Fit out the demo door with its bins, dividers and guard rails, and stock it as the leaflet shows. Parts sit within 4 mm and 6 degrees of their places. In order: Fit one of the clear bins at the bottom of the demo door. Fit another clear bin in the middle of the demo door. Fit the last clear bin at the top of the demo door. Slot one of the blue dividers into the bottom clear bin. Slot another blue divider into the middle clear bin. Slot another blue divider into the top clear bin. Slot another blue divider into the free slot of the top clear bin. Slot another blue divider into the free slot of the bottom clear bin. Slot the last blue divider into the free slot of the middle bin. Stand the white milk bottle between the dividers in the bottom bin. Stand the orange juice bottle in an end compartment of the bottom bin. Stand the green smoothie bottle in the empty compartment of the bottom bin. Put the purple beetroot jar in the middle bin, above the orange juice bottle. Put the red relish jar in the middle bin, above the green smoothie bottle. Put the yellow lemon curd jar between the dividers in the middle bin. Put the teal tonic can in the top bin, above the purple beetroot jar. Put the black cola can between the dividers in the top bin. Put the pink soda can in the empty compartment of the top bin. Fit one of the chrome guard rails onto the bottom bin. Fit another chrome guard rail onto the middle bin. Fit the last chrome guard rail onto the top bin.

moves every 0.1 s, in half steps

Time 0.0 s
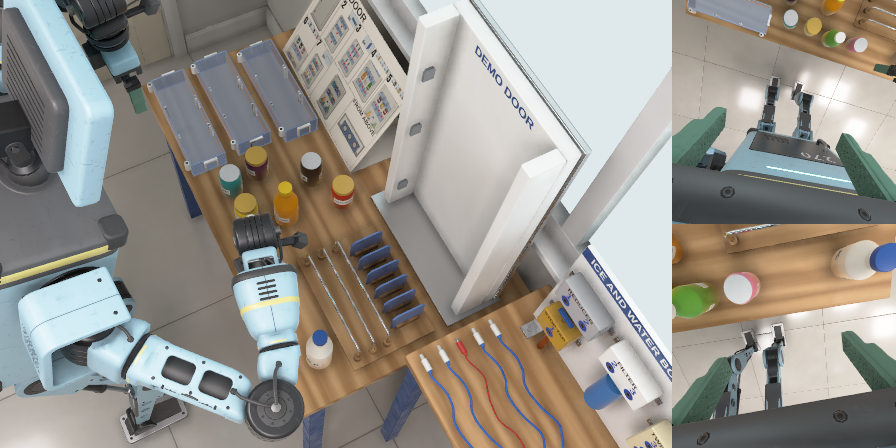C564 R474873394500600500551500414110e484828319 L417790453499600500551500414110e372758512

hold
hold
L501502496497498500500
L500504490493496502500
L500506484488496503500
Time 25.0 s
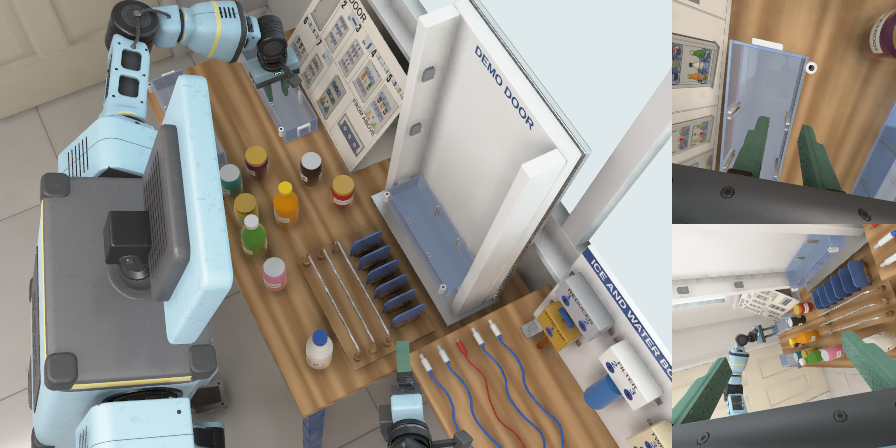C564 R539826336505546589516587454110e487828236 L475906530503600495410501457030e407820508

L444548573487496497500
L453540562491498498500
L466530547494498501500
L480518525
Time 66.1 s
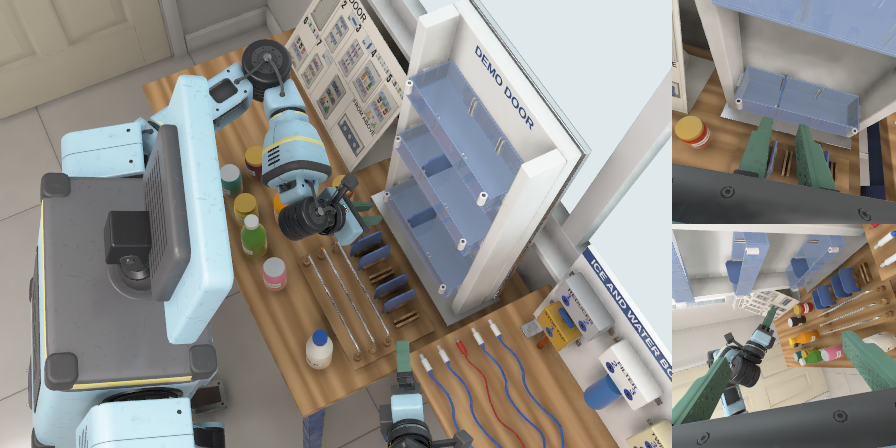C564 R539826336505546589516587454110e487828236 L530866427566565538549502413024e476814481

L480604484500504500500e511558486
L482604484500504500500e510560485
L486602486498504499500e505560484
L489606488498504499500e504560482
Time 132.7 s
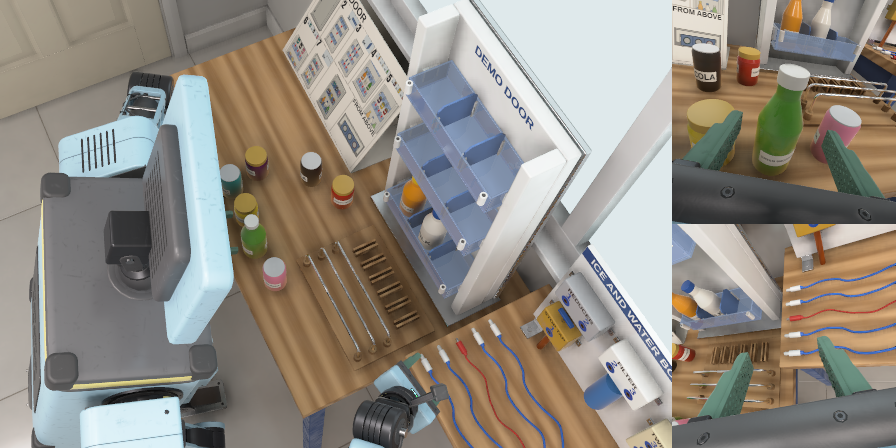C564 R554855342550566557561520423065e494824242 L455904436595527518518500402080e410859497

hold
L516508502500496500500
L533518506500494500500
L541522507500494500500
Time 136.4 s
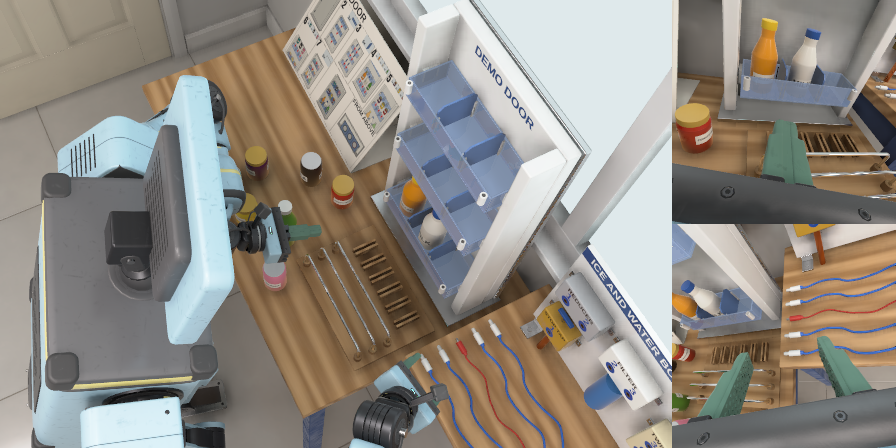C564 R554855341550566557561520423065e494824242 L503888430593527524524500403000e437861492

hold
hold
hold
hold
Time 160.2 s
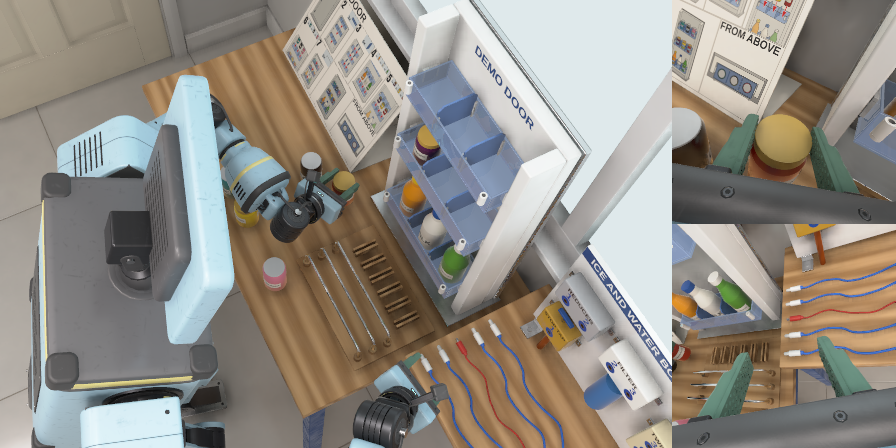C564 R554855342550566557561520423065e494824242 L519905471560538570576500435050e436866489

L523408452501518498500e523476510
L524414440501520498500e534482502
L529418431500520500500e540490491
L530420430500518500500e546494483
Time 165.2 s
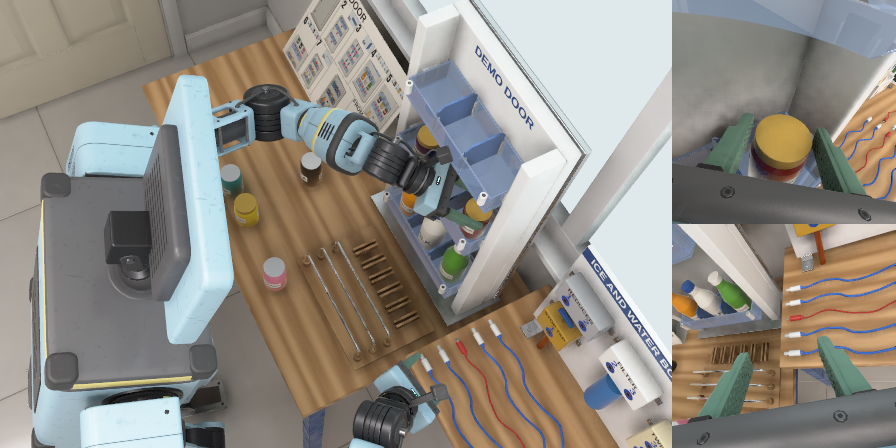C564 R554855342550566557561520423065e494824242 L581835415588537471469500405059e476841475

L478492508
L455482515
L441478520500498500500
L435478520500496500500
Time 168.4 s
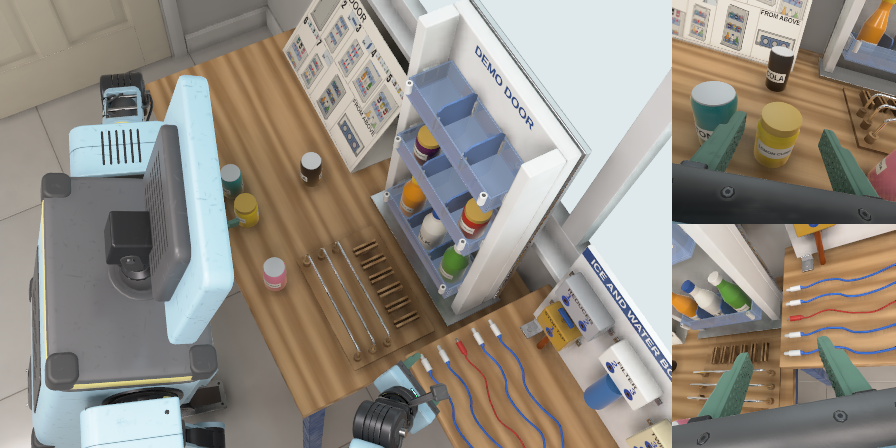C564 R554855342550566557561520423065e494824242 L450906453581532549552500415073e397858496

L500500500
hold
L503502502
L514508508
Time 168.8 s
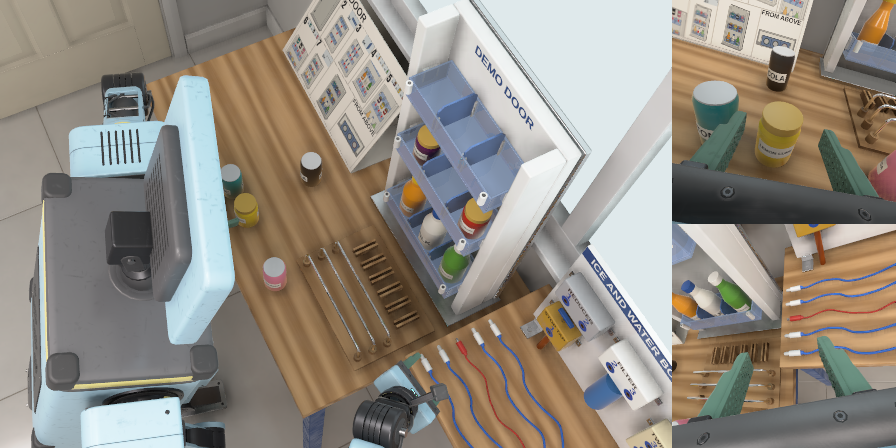C564 R554855342550566557561520423065e494824242 L451907453580533550553500415073e397858496

L528514517
L535516520
L537518521
L535518523
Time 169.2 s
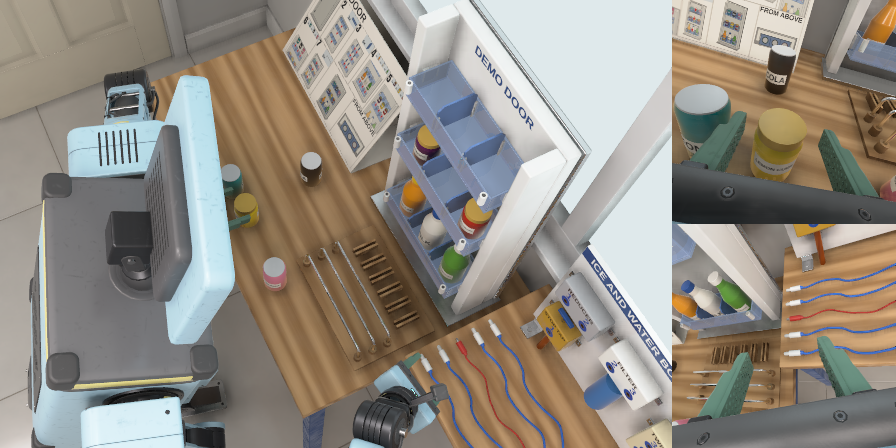C564 R554855342550566557561520423065e494824242 L458910457581532550553500415073e400857497

L531516519
L518510509
L505504504
hold
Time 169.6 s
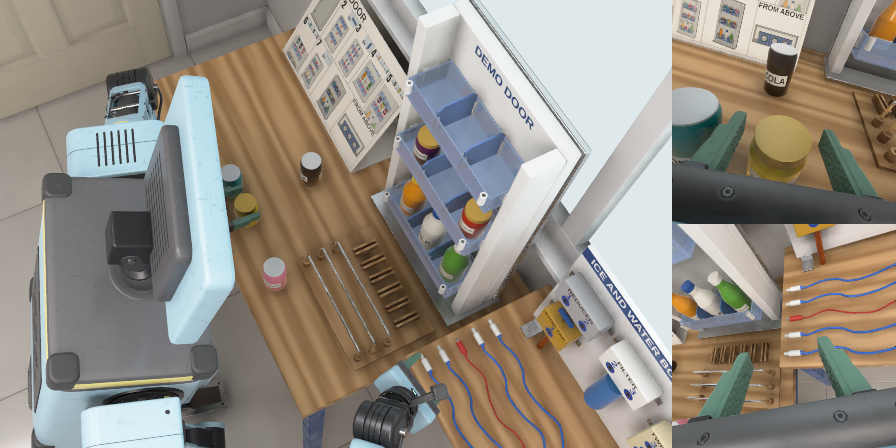C564 R554855342550566557561520423065e494824242 L462913459580532550553500415073e401856497

L500500500500500500460
L498500499500500500460
L500500500500500500460
L500500500500500500460
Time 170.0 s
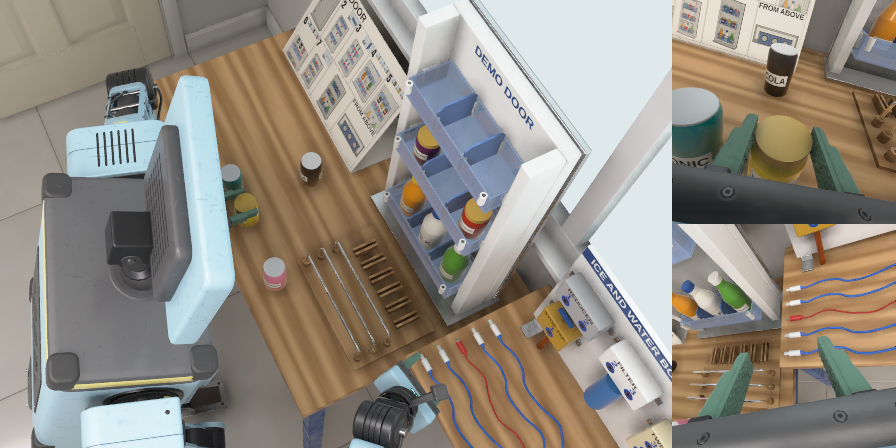C564 R554855342550566557561520423065e494824242 L462913459580532550553500415051e401856497

L500500500500500500490
L500500500500500500490
L500500500500500500490
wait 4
L501482498
L506464499
L520458498500502500500
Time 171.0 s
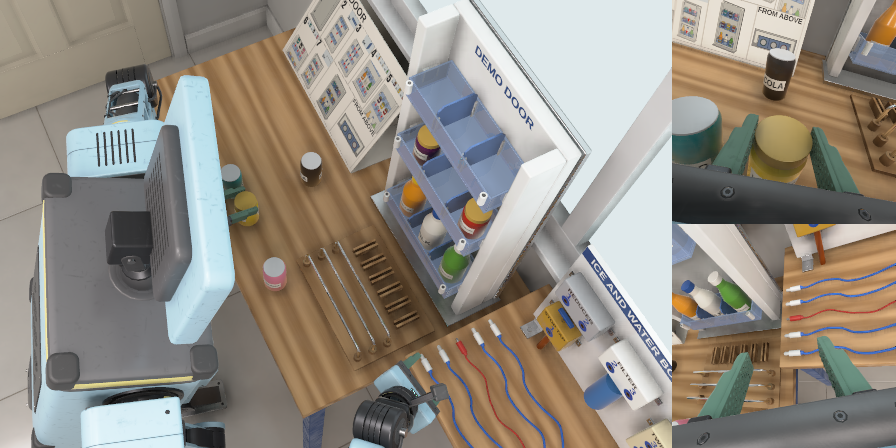C564 R554855342550566557561520423065e494824242 L462909459580533550553500415051e401855498

L538458494
L564462487500504500500e530504501
L587464480e542518495
L595466473501504498500e546530488
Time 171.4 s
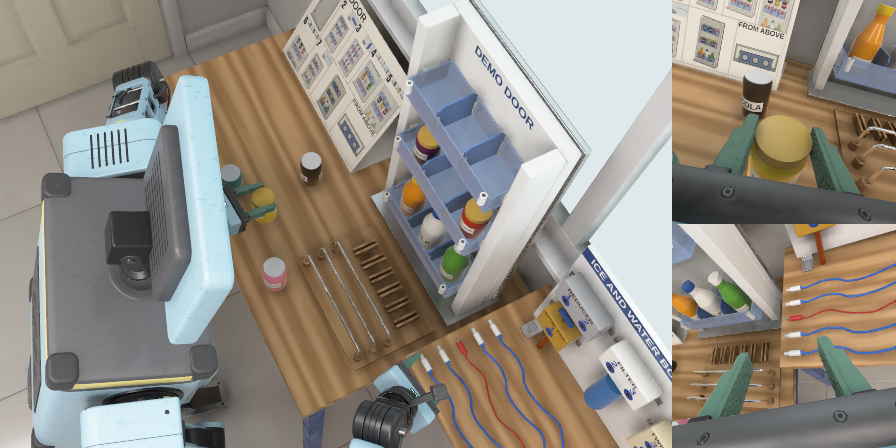C564 R554855342550566557561519423065e494824242 L476900457581533548551500414051e407855499

L595468470501504498500e551534484
L595466470500504500500
L593460466500504500500
L589454466500504500500
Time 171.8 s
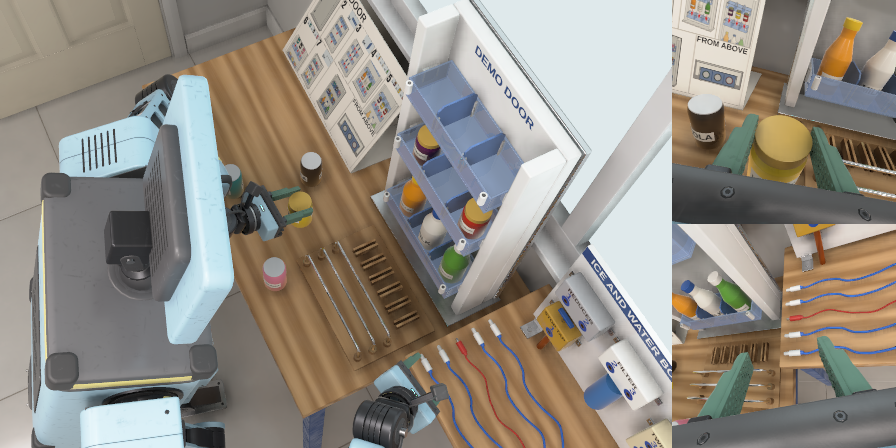C564 R554855342550566557561520423065e494824242 L494894451583533546548500413051e419863494

L584448465500504500500
L580444464500504500500e574516474
L577438461498504499500e579510471
L573432463498504499500e577506467
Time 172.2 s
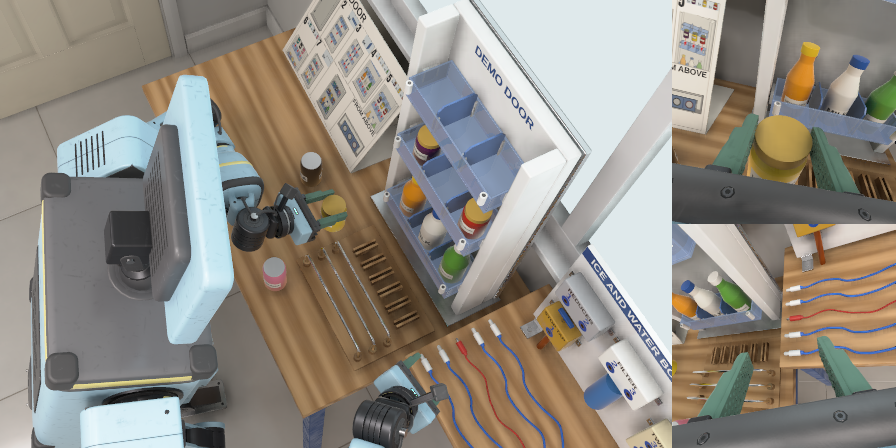C564 R554855342550566557561519423065e494824242 L515881442584533543546500411051e435868487

L567428464500504500500e579502465
L561422464500504500500e579494465
L559418465501504498500e577486464
L554414467501504498500e575480463
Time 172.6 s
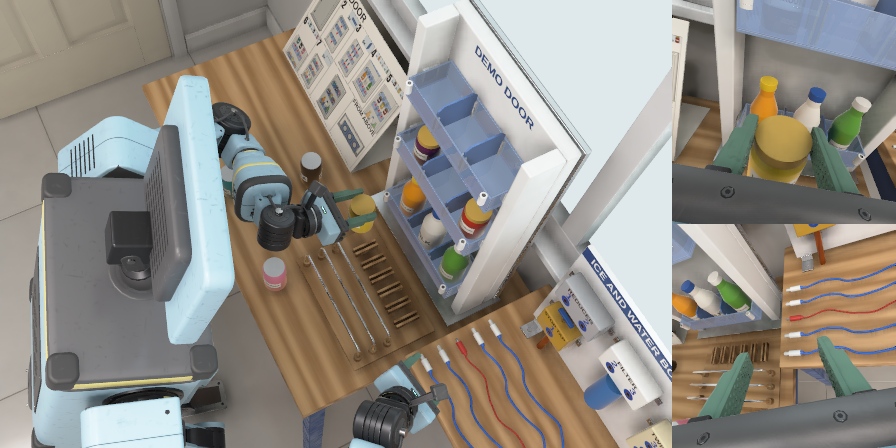C564 R554855342550566557561519423065e494824242 L529864434585532541543500410051e452867479

L549412470e574474464
L545410475500502500500e570466466
L545406479500502500500e566458468
L542406482500502500500e559454470
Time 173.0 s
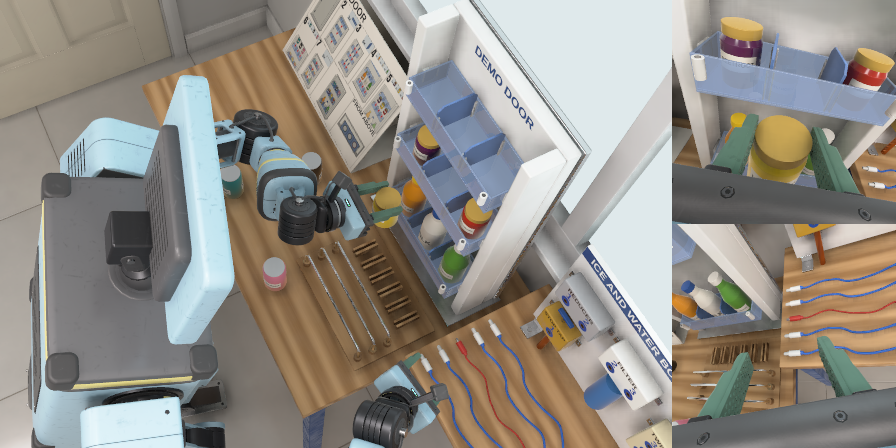C564 R554855342550566557561519423065e494824242 L540844428586533539541501409051e468859471

L540406488498504499500e554450474
L540408498e546448480
L538418507e537452486
L533436510
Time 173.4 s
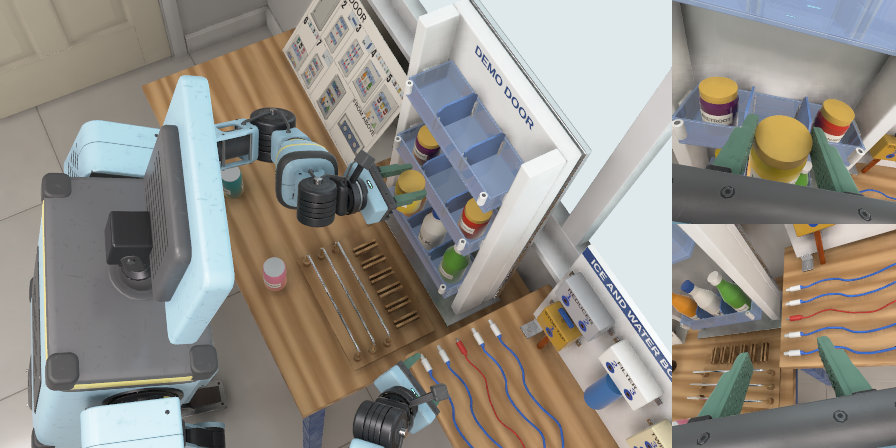C564 R554855342550566557561520423065e494824242 L548826427587533538540500408051e479848467

L527462511
L515482510
hold
hold
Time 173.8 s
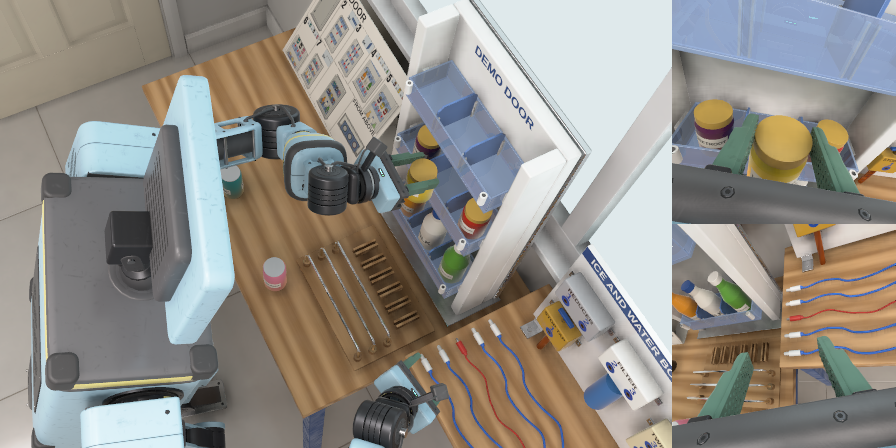C564 R554855342550566557561520423065e494824242 L553819429587533537540500408051e480845466

hold
L517500508
L536500519
L549500526
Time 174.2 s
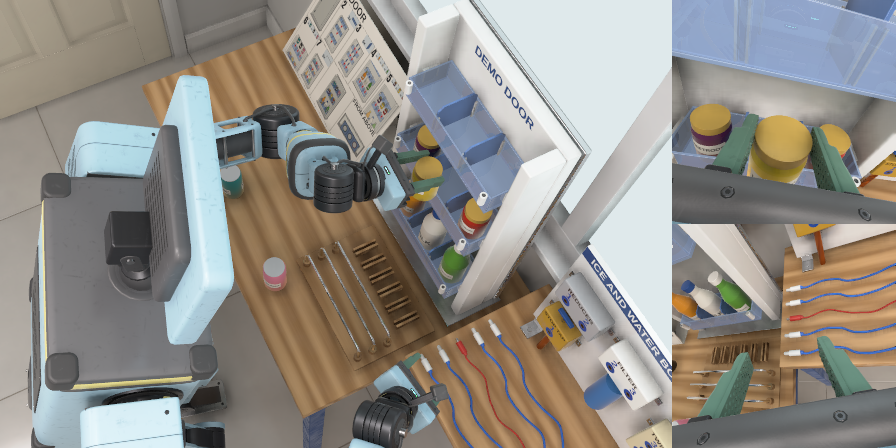C564 R554855341550566557561520423065e494824242 L557819430587533538540500408051e480845466

L551500525
L550504524e501490506
L544508522
L532518518
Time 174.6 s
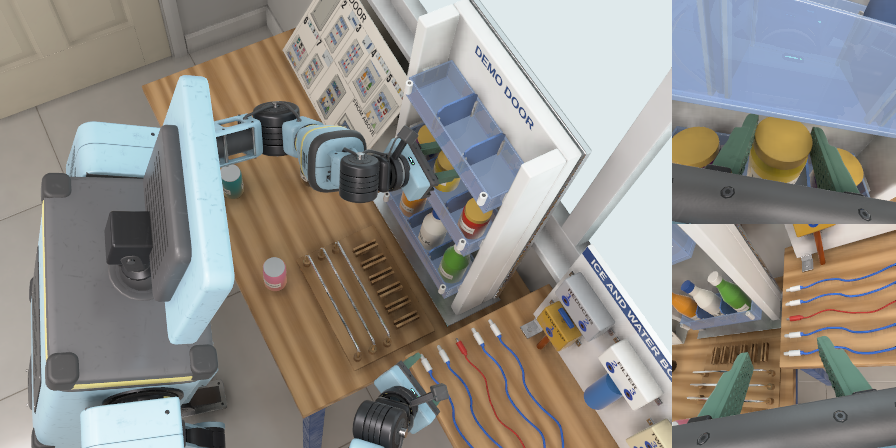C564 R554855341550566557561520423065e494824242 L568820436587533538540500408051e481843467

L520530511501500498500
L509544505503498500500
L502550501500496500500
L499548502500494500500
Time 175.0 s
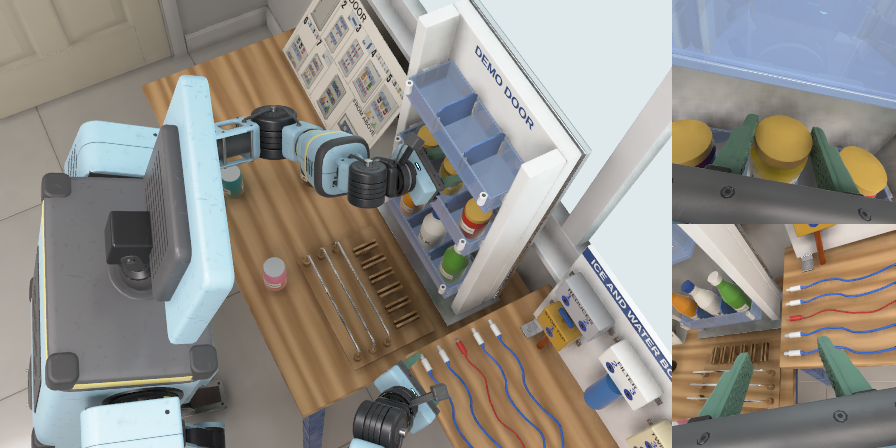C564 R554855342550566557561520423065e494824242 L571829437586532539541500409051e479848467

L500538500500494500500
L500522500
L498510499500498500510
L498502499500500500508
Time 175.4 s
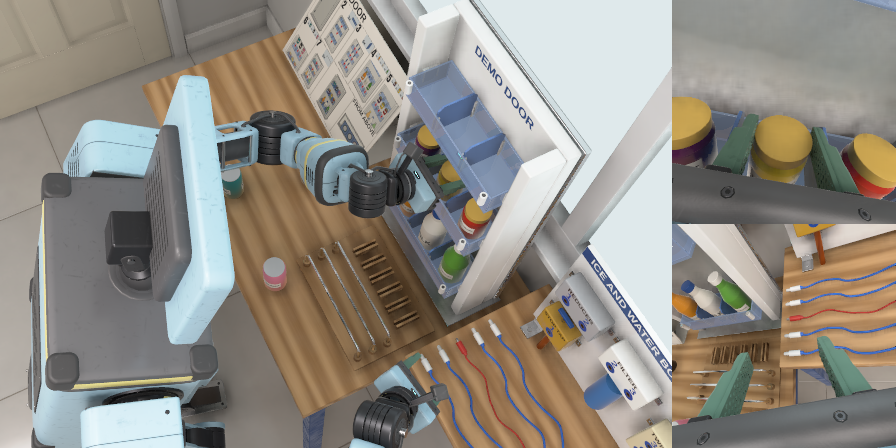C564 R554855342550566557561520423065e494824242 L571835437585532542544500410051e478851466

L500500500
hold
hold
hold
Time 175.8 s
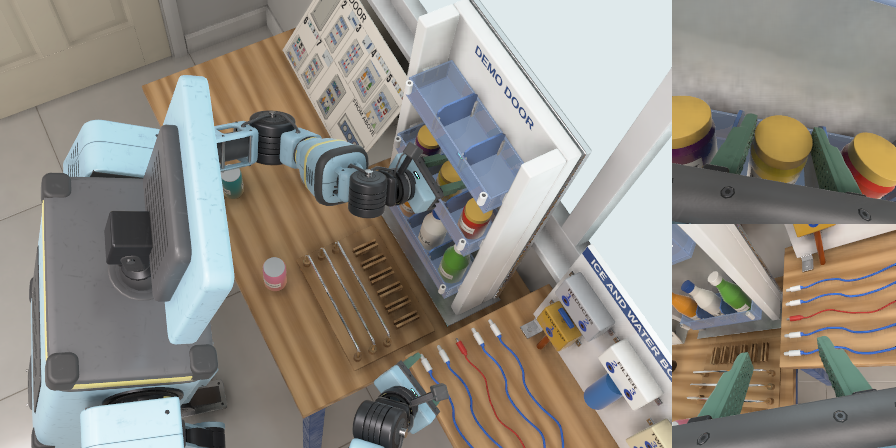C564 R554855342550566557561520423065e494824242 L571835437585532541544500410059e478851466

hold
hold
L479492488e499496504
L455484477e499496504
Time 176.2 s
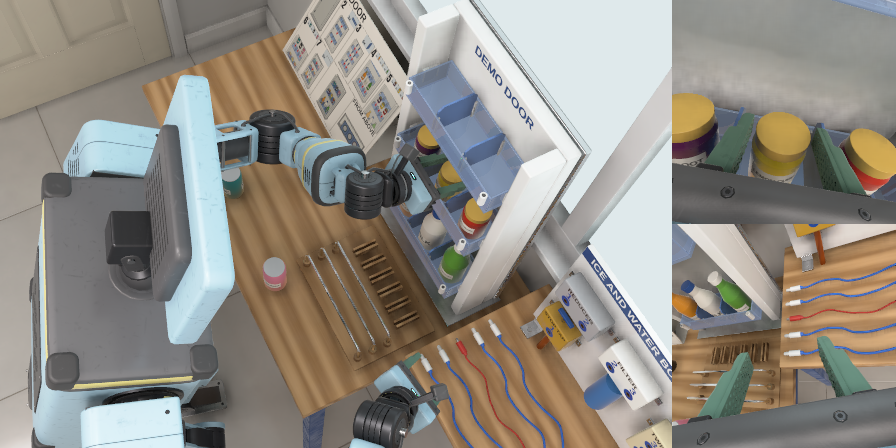C564 R554855342550566557561520423065e494824242 L567834436585532541544500410059e477851467

L443478472e499500502
L438482472e498504499
L435496476504498498500e492510504
L431516484509498495516e481520511
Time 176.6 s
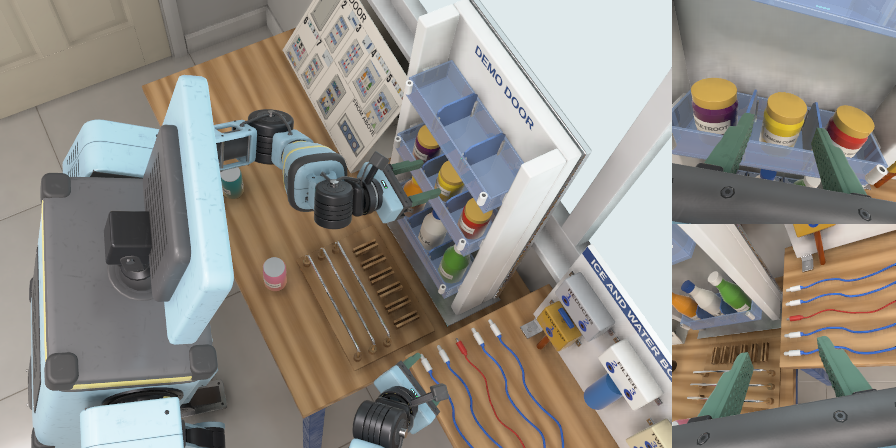C564 R554855341550566557561520423065e494824242 L553831430585530542544502410060e476851467

L424538493513498490500e465532521
L418554501516496487500e452538531
L417564508516496487500e443538534
L420568514514496488500e436536536
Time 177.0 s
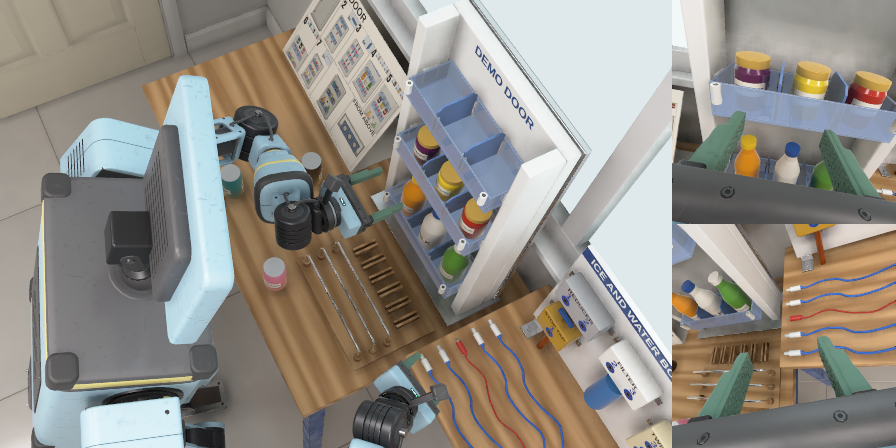C564 R554855342550566557561520423065e494824242 L538841431587519546546507411075e467859473

L421574519513496490500e422546530
L423574523512498492500e404562521
L425574524511498493500e389568514
L423572526509498495500e387548517
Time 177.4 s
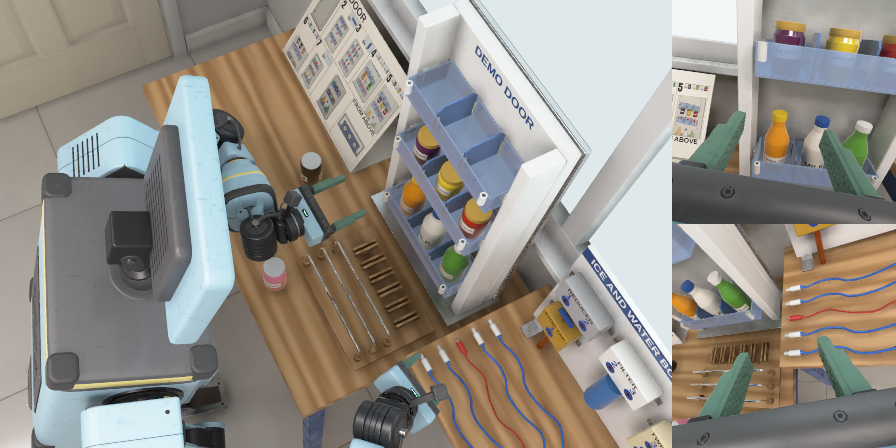C564 R554855342550566557561520423065e494824242 L520858436587509549548511413075e446872479

L422570528508498496500
L422570530
L423570533
L420568536500500500500
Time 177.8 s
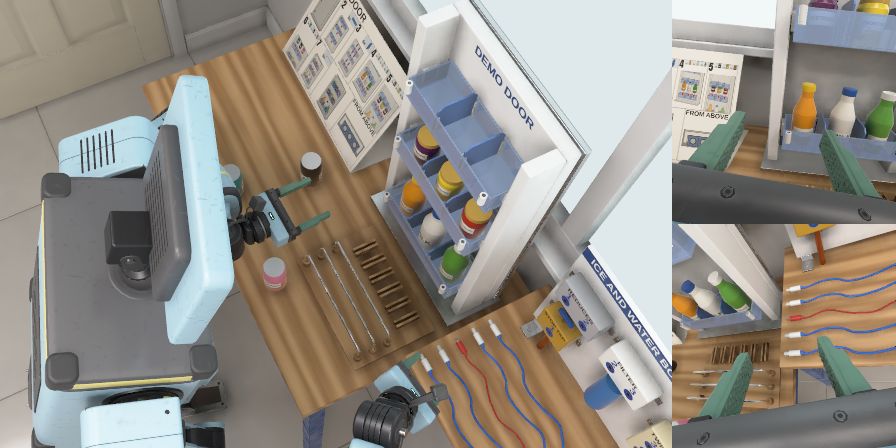C564 R554855342550566557561520423065e494824242 L502873442587505550549513414075e425872486

L420564536498502503500e431462539
L419564538495502506500e438454540
L416560541494502508500e440448537
L414556541491502511500e444440535
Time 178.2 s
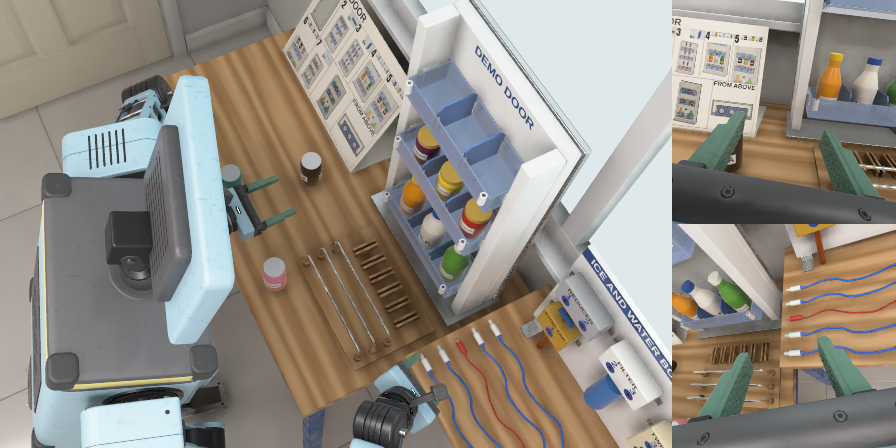C564 R554855342550566557561520423065e494824242 L482888452587511547546512412075e410862495

L412552543487502513500e453432534
L411548544486504514500
L410544546484504518500
L409540548481504518500
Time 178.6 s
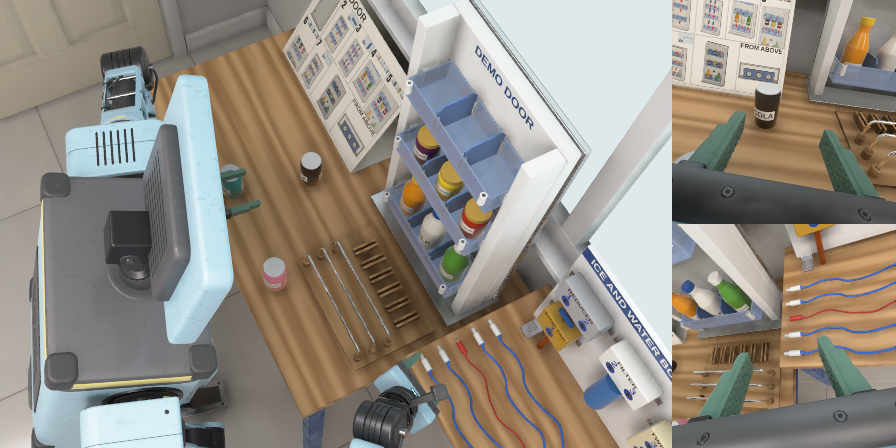C564 R554855342550566557561520423065e494824242 L461898462586527542542507410075e400845502

L407536546481506518500
L410532546482506519500
L422526540486502514500
L441518532491502508500
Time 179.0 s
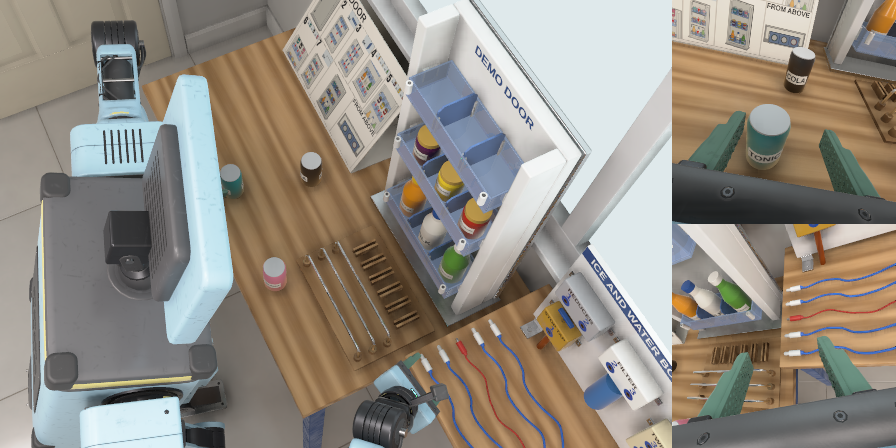C564 R554855342550566557561520423065e494824242 L443905471584542535539500408075e397828506

L468510518
L491504505499500502500
hold
hold
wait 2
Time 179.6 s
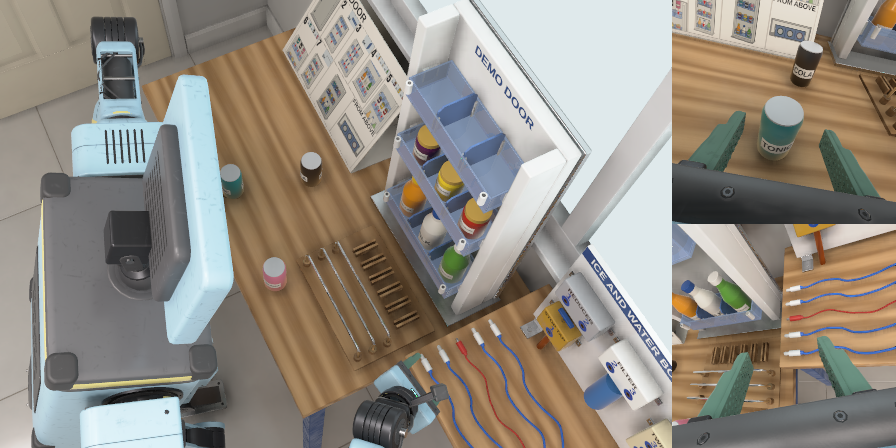C564 R554855342550566557561520423065e494824242 L440905473583543534538500408075e397825507

L513510506
L528520510
L536524513500498500500
L536524516
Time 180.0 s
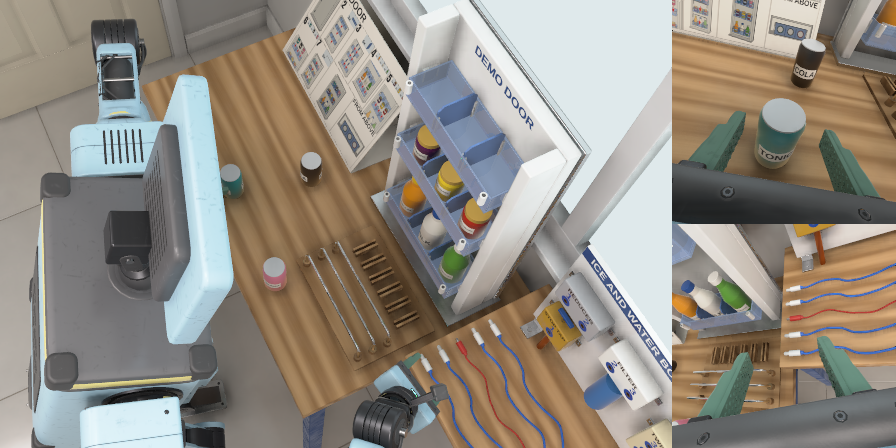C564 R554855342550566557561520423065e494824242 L445909475583543535539500408075e398827506

L536524516
L530522514
L518512506
L506504502
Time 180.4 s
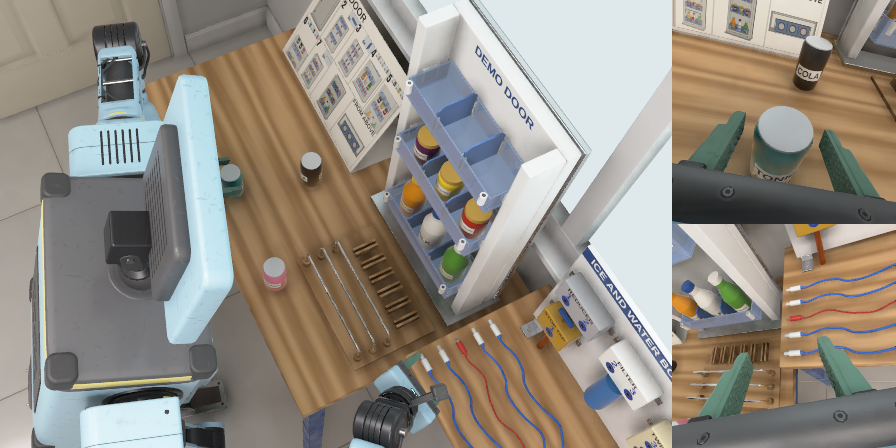C564 R554855342550566557561520423065e494824242 L452913477583543535539500408075e398830506

hold
L500500500500500500460
L500500500500500500460
L500500500500500500460
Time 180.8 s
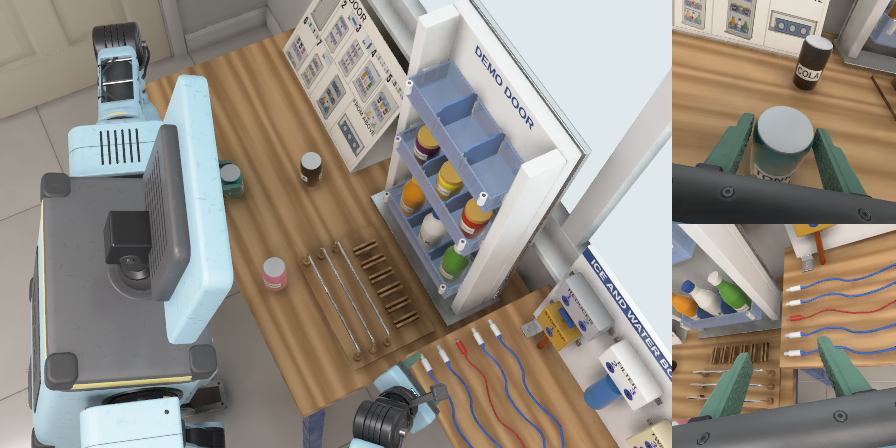C564 R554855342550566557561520423065e494824242 L452914477583543535539500408053e398830506

L500498500500500500460
L500498500500500500490
L500500500500500500490
L500500500500500500490
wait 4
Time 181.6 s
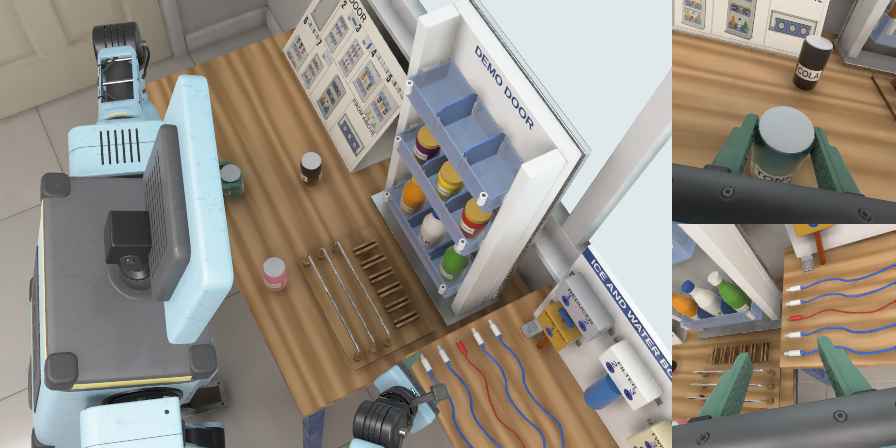C564 R554855342550566557561520423065e494824242 L452914477583543535539500408051e398830506

L502480501
L506462502
L523454506
L547452512500502500500
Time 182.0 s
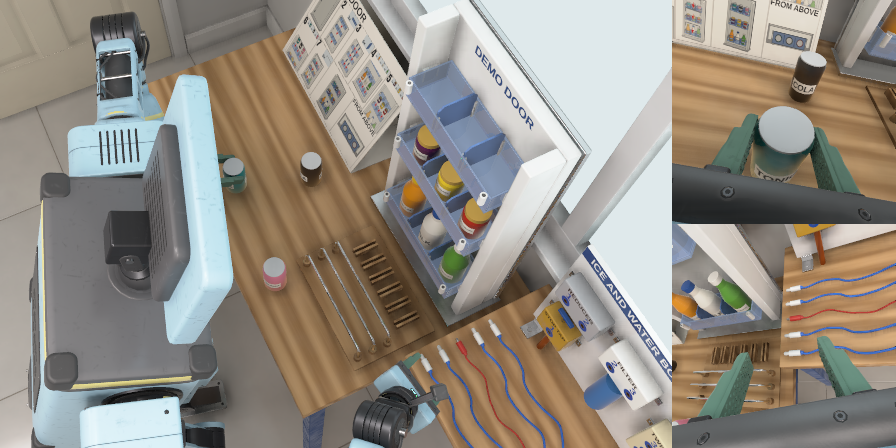C564 R554855341550566557561520423065e494824242 L456906479583543535539500408051e399823507

L572450516500504500500
L588450518
L593450515501502498500
L595450512501504498500
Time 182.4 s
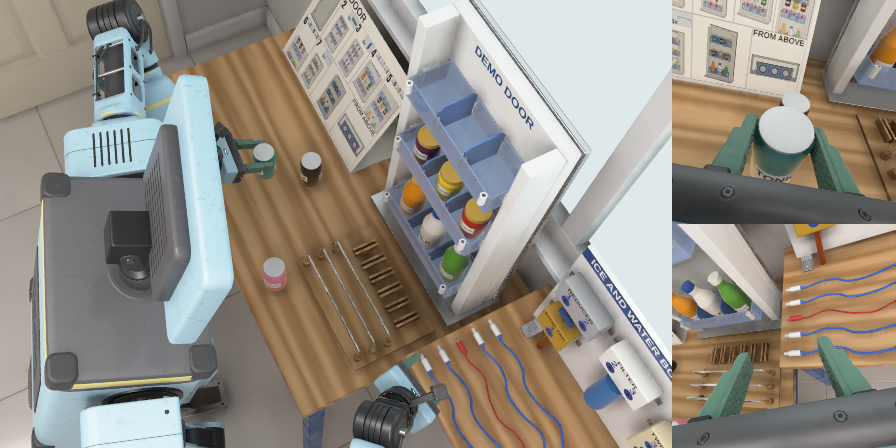C564 R554855342550566557561520423065e494824242 L475895482584543533537500407051e401814508

L595448506
L593444502500502500500
L589438494500504500500
L586434491
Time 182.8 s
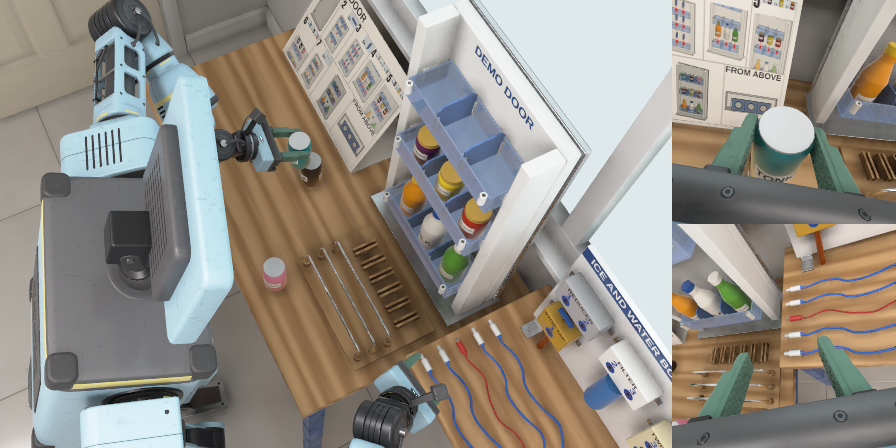C564 R554855342550566557561520423065e494824242 L496882482585543531535500406051e402814508

L580430486500502500500
L575426480500502500500
L570420476500504500500
L562416473
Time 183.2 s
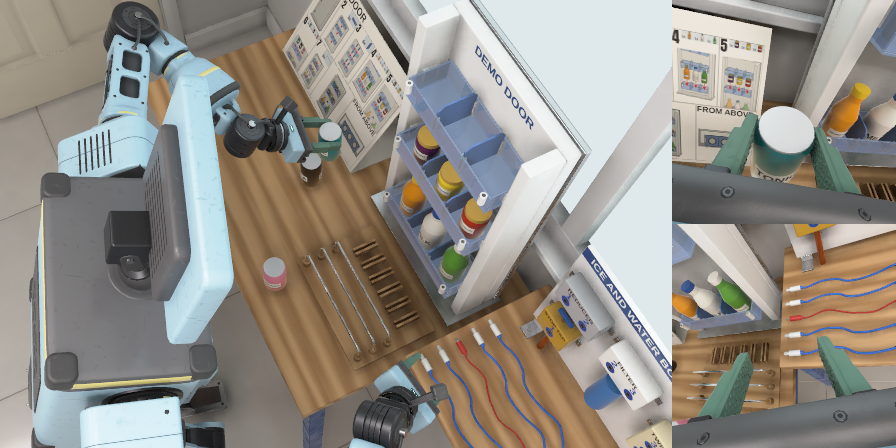C564 R554855342550566557561520423065e494824242 L510868478585543530533500406051e406821508

L558414469500502500500
L551412464500502500500e558542498
L544410464501502498500e566536494
L541406461501504498500
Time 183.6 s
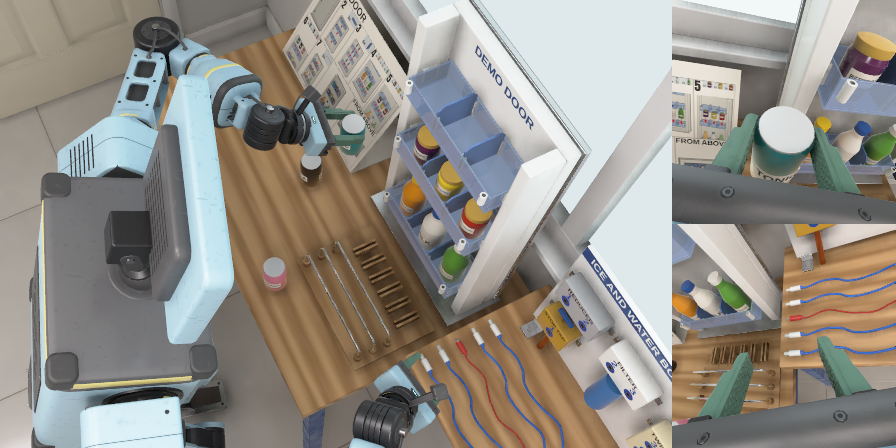C564 R554855342550566557561519423065e494824242 L523846469586543528531500405051e418830507

L535404462
L529404460500502500500
L526404457
L524402457498502499500
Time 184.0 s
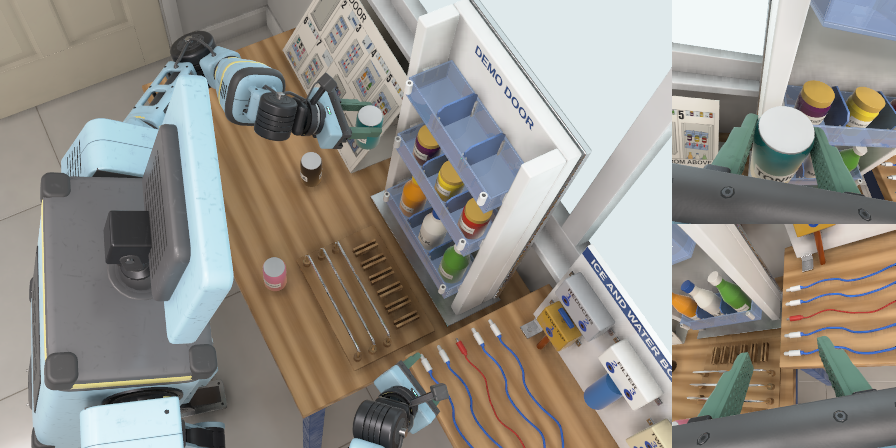C564 R554855342550566557561519423065e494824242 L530824460586544526529500404051e439835502

L521400458e593470469
L518400461501502498500
L517400462
L516400464500502500500
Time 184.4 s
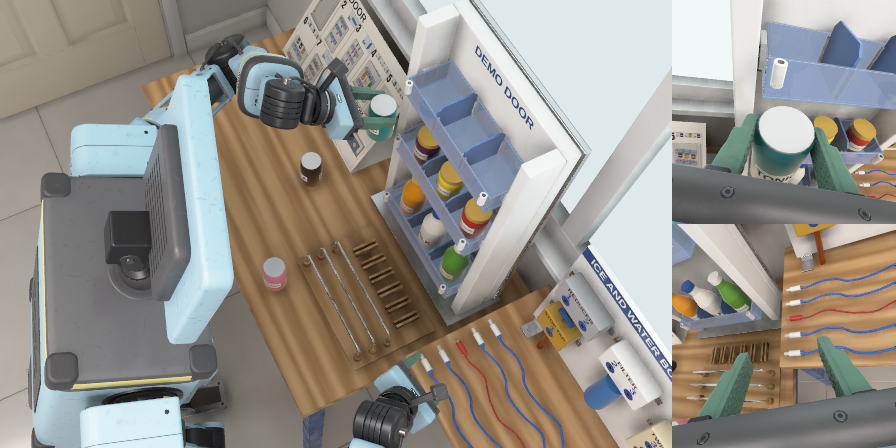C564 R554855342550566557561519423065e494824242 L534802451587543525527501404051e459827495

L518398468e556426468
L518398474e531406481
L521400486e516408482
L524412499498502499500e513432480
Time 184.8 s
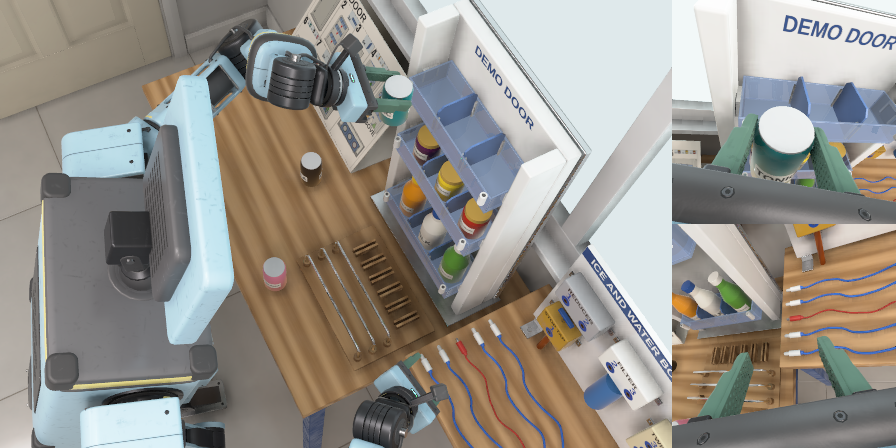C564 R554855341550566557561519423065e494824242 L539780447587544525527501404051e468808488

L528434507
L527462511
L517480508501500498500
hold
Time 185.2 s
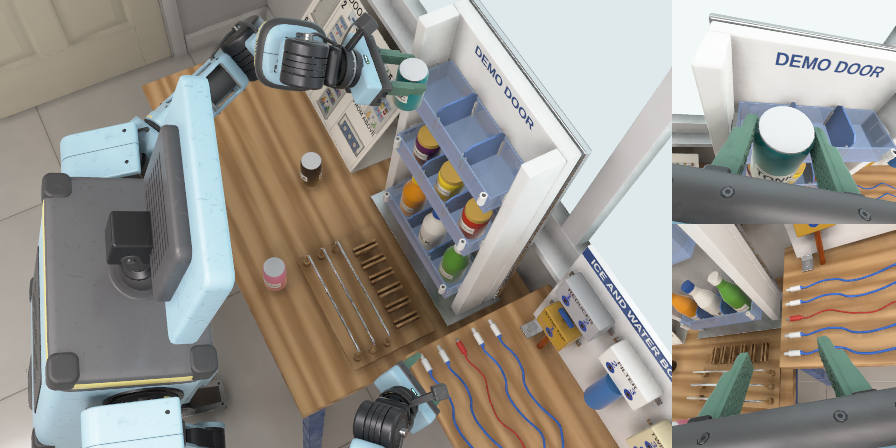C564 R554855342550566557561520423065e494824242 L543773448587544524526501404051e470802485

hold
hold
L518500509
L538500520
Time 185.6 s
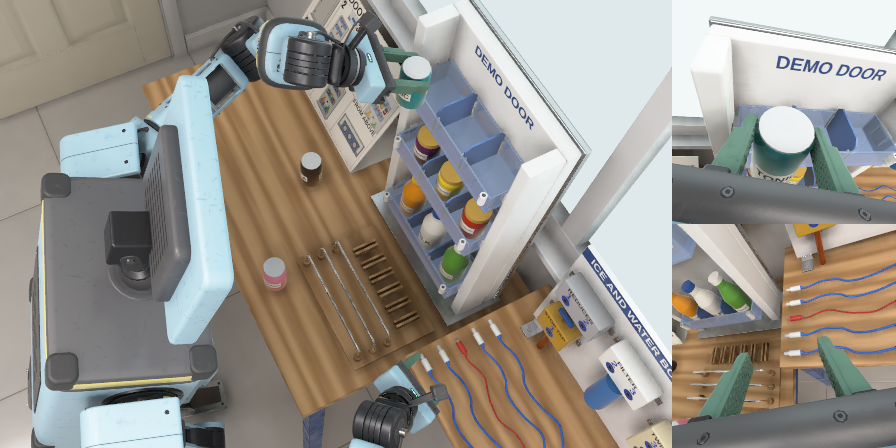C564 R554855341550566557561520423065e494824242 L546773450587544524526501404051e470802485

L549500526
L552502528
L550504527
L544510525
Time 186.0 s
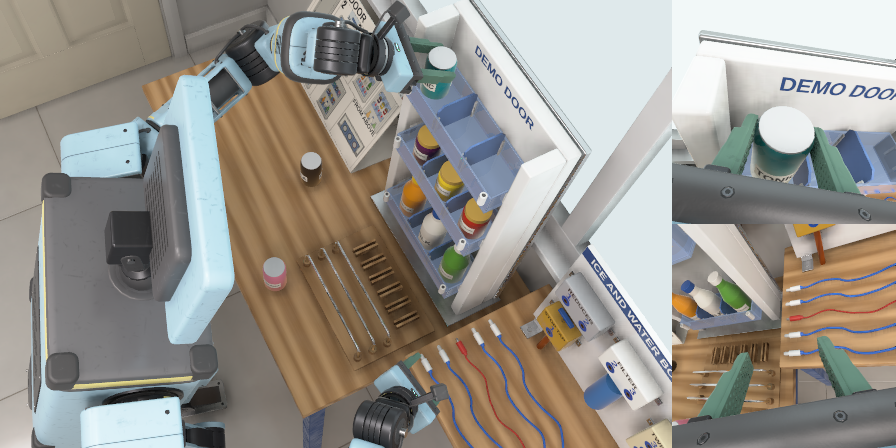C564 R554855342550566557561520423065e494824242 L557774456587544524526501404051e472803483

L532522518501500498500
L520534511
L508542503
L502546501e488524516
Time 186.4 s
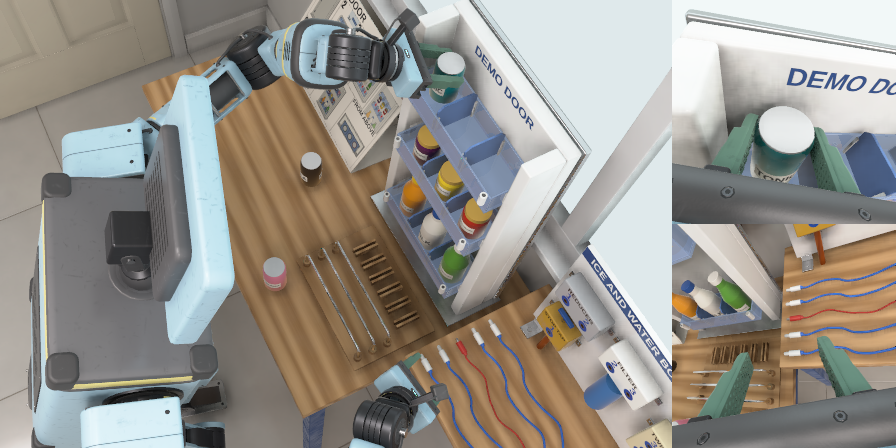C564 R554855342550566557561520423065e494824242 L561782458587543524526501403051e472808484

L500546500500498500500e485522516
L500538500
L500522500500498500500
L500512500500498500510
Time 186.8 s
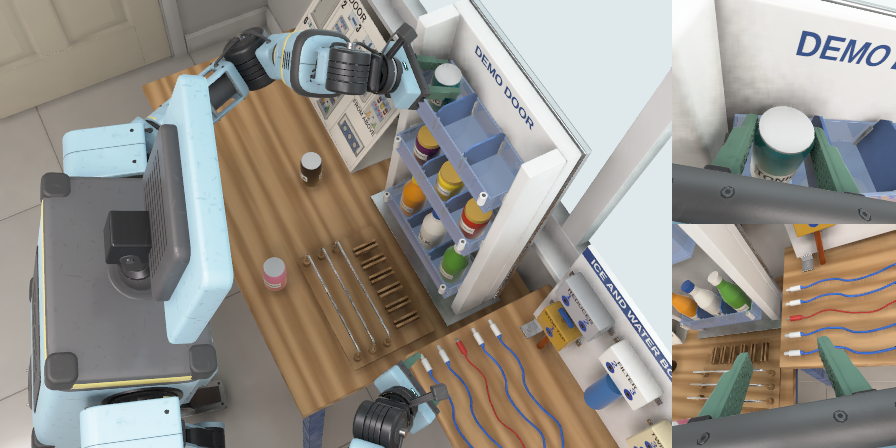C564 R554855342550566557561520423065e494824242 L561789458587543525528501404051e470812487

L498500499500500500508
hold
hold
hold
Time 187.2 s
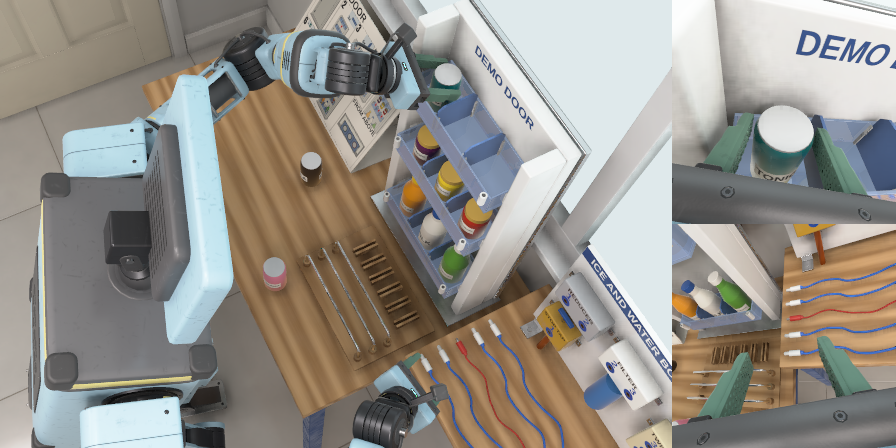C564 R554855342550566557561520423065e494824242 L561789458587543525527501404059e470812487

hold
L500500500
hold
hold
